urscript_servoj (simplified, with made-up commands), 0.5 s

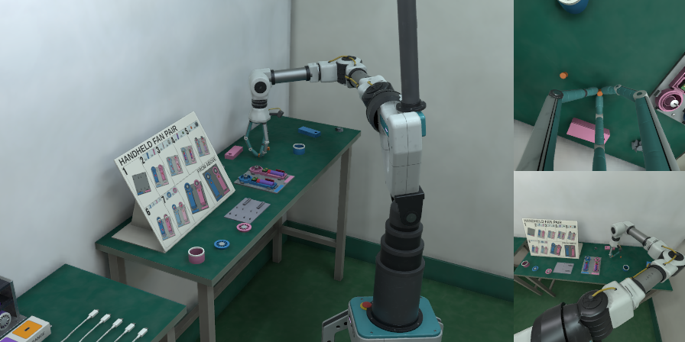R joints 67 88 -64 92 -92 85 125, 460 -530 13, 0 0 -100, 52 86 0, 6, tips 0 -9 199, 9 5 199, -8 5 199. Torso joints 243. Base. Camera 551 1823 1097, -3 -90 -44, -100 3 0
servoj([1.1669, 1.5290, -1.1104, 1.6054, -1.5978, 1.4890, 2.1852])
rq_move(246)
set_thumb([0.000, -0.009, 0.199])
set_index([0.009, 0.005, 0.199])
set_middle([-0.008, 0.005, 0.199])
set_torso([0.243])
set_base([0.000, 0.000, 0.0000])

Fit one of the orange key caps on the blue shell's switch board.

servoj([1.2034, 1.4733, -1.0691, 1.7105, -1.6250, 1.5771, 2.2224])
rq_move(255)
set_thumb([0.000, 0.001, 0.195])
set_index([-0.005, -0.003, 0.193])
set_middle([0.005, -0.003, 0.193])
